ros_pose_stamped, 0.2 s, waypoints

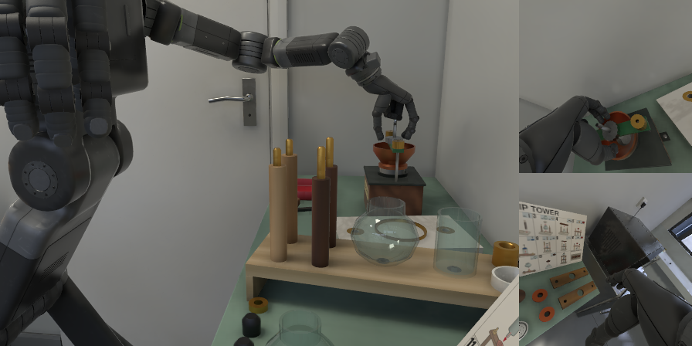R 288 -501 348, 0 0 -100, 50 -87 0, 96, tips 15 -12 123, 21 106 124, 4 106 125, -13 107 122, -28 104 102. L 586 281 187, 1 1 -100, -96 -27 -1, 46, tips 14 -17 124, 23 -77 125, 6 -77 125, -10 -41 61, -22 -40 56. Base. Camera 440 -759 377, -15 95 -26, 99 15 -3
right_pose: {position: {x: 0.2879, y: -0.5005, z: 0.3483}, orientation: {x: -0.966, y: -0.260, z: 0.001, w: 0.002}}
right_gripper: {position: 0.0960}
right_thumb: {thumb_x: 0.0150, thumb_y: -0.0120, thumb_z: 0.1231}
right_index: {index_x: 0.0211, index_y: 0.1056, index_z: 0.1242}
right_middle: {middle_x: 0.0040, middle_y: 0.1063, middle_z: 0.1253}
right_ring: {ring_x: -0.0125, ring_y: 0.1067, ring_z: 0.1216}
right_little: {little_x: -0.0281, little_y: 0.1044, little_z: 0.1022}
left_pose: {position: {x: 0.5857, y: 0.2808, z: 0.1873}, orientation: {x: -0.797, y: 0.603, z: 0.000, w: 0.008}}
left_gripper: {position: 0.0458}
left_thumb: {thumb_x: 0.0145, thumb_y: -0.0165, thumb_z: 0.1243}
left_index: {index_x: 0.0235, index_y: -0.0774, index_z: 0.1255}
left_middle: {middle_x: 0.0060, middle_y: -0.0772, middle_z: 0.1252}
left_ring: {ring_x: -0.0102, ring_y: -0.0410, ring_z: 0.0613}
left_little: {little_x: -0.0216, little_y: -0.0398, little_z: 0.0559}
base: {forward: 0.0000, left: 0.0000, turn_left: 0.000}

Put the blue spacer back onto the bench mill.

right_pose: {position: {x: 0.2880, y: -0.5007, z: 0.3482}, orientation: {x: -0.966, y: -0.260, z: 0.001, w: 0.002}}
left_pose: {position: {x: 0.5860, y: 0.2801, z: 0.1957}, orientation: {x: -0.797, y: 0.603, z: 0.000, w: 0.008}}
left_gripper: {position: 0.0459}
left_thumb: {thumb_x: 0.0144, thumb_y: -0.0163, thumb_z: 0.1243}
left_index: {index_x: 0.0235, index_y: -0.0776, index_z: 0.1255}
left_middle: {middle_x: 0.0060, middle_y: -0.0773, middle_z: 0.1251}
left_ring: {ring_x: -0.0102, ring_y: -0.0399, ring_z: 0.0663}
left_little: {little_x: -0.0211, little_y: -0.0390, little_z: 0.0587}
base: {forward: 0.0000, left: -0.0001, turn_left: -0.001}
